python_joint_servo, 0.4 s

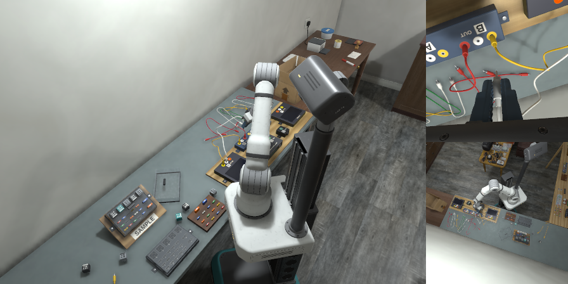R joints 111 36 111 52 34 -94, -36 -537 186, 36 -31 -88, 84 52 16, 9. Torso joints 599. Base. Camera 314 731 1279, -9 -73 -68, -99 16 -4
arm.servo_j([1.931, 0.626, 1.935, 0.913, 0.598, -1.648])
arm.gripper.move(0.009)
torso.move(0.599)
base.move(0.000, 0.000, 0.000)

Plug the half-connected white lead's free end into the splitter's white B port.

arm.servo_j([1.979, 0.822, 1.921, 1.400, 0.597, -2.385])
arm.gripper.move(0.000)
